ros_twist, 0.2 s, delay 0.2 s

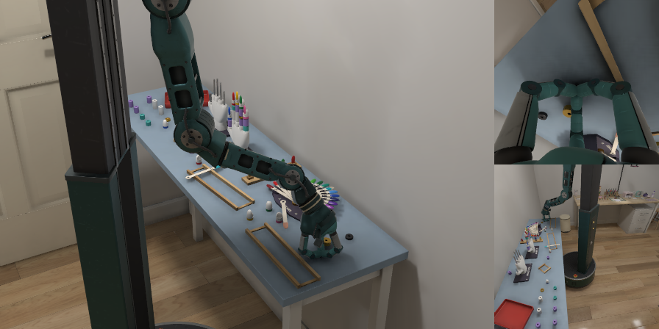R 442 3 783, 11 8 -99, -89 46 -7, 0, tips 0 -8 138, 7 4 138, -7 4 137. Base. Camera 444 -1397 1870, -12 85 -50, 99 13 -1

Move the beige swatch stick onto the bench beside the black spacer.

twist: {linear: {x: -0.005, y: 0.008, z: 0.038}, angular: {x: 0.00, y: 0.00, z: 0.00}}
gripper: {position: 0.000}
thumb: {thumb_x: 0.000, thumb_y: 0.000, thumb_z: 0.000}
index: {index_x: 0.000, index_y: 0.000, index_z: 0.000}
middle: {middle_x: 0.000, middle_y: 0.000, middle_z: 0.000}
cmd_vel: {linear: {x: 0.000, y: 0.000}, angular: {z: 0.00}}
